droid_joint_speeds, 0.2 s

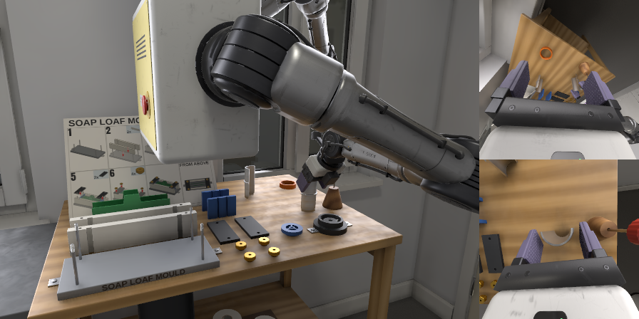R joints 62 20 -90 111 -116 52 -2, 374 103 87, -4 62 -78, 100 6 0, 64. L joints 132 -17 146 99 46 53 -24, 533 320 277, 0 0 -100, 36 -93 0, 94. Torso joints 505. Base. Camera -162 -673 387, 36 90 -24, 93 -37 0

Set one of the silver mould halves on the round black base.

[0.00, 0.00, 0.00, 0.00, 0.00, 0.00, 0.00, 0.62, 0.00, 0.00, 0.00, 0.00, 0.00, 0.00, 0.00, 0.00, 0.000, 0.000, 0.000, 0.00]
